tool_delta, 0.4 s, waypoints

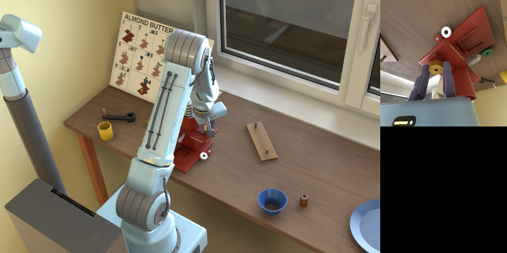R -37 1168 1227, -5 99 11, -90 0 -43, 27. Camera 1295, -5 68 73, 100 7 0

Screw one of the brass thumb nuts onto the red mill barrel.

R489495502513500607474
